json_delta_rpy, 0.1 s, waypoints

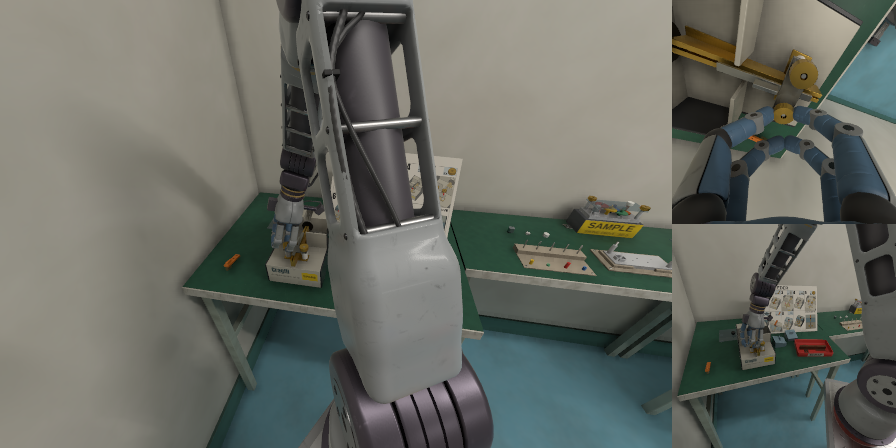R 725 -192 926, 18 23 -96, -80 61 0, 18, tips 19 -17 146, 18 17 146, -18 6 143, -18 -6 143. Base. Head -50 37. Camera 270 123 1388, 51 -62 -60, -77 -64 0

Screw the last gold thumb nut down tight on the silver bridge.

{"arm": {"position": {"x": 2.3, "y": -1.3, "z": 0.0}, "rotation": {"roll": 0.0, "pitch": 0.0, "yaw": -8.4}, "grip": 0.03, "thumb": {"thumb_x": -0.6, "thumb_y": 10.0, "thumb_z": -3.6}, "index": {"index_x": 1.5, "index_y": -13.5, "index_z": -5.0}, "middle": {"middle_x": 0.0, "middle_y": -5.1, "middle_z": -2.1}, "ring": {"ring_x": 0.0, "ring_y": 5.9, "ring_z": -2.8}}, "base": {"forward": 0.0, "left": 0.2, "turn_left": 0.0}, "head": {"pan": 0.9, "tilt": 0.1}}
